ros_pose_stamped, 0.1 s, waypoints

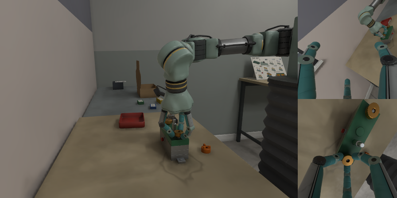R 525 -88 90, -13 -20 -97, -99 8 12, 25, tips 0 -20 146, 18 11 146, -18 10 146. L 417 309 325, 79 -61 -11, -61 -76 -21, 142, tips 0 82 147, 71 -41 147, -71 -41 147. Base. Camera 725 466 337, -18 -96 -23, -98 19 -2
right_pose: {position: {x: 0.5251, y: -0.0876, z: 0.0903}, orientation: {x: 0.679, y: -0.725, z: 0.030, w: 0.116}}
right_gripper: {position: 0.0249}
right_thumb: {thumb_x: 0.0000, thumb_y: -0.0200, thumb_z: 0.1459}
right_index: {index_x: 0.0179, index_y: 0.0110, index_z: 0.1458}
right_middle: {middle_x: -0.0180, middle_y: 0.0095, middle_z: 0.1457}
left_pose: {position: {x: 0.4169, y: 0.3094, z: 0.3248}, orientation: {x: 0.675, y: -0.314, z: 0.652, w: 0.146}}
left_gripper: {position: 0.1421}
left_thumb: {thumb_x: 0.0000, thumb_y: 0.0820, thumb_z: 0.1466}
left_index: {index_x: 0.0711, index_y: -0.0410, index_z: 0.1465}
left_middle: {middle_x: -0.0711, middle_y: -0.0410, middle_z: 0.1465}
base: {forward: 0.0000, left: 0.0000, turn_left: 0.000}

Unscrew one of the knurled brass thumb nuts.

right_pose: {position: {x: 0.5235, y: -0.0877, z: 0.0901}, orientation: {x: 0.881, y: -0.456, z: 0.066, w: 0.105}}
right_gripper: {position: 0.0109}
right_thumb: {thumb_x: 0.0000, thumb_y: -0.0096, thumb_z: 0.1417}
right_index: {index_x: 0.0060, index_y: 0.0010, index_z: 0.1388}
right_middle: {middle_x: -0.0030, middle_y: 0.0035, middle_z: 0.1387}
left_pose: {position: {x: 0.4167, y: 0.3087, z: 0.3257}, orientation: {x: 0.674, y: -0.315, z: 0.652, w: 0.146}}
base: {forward: -0.0002, left: -0.0003, turn_left: 0.000}
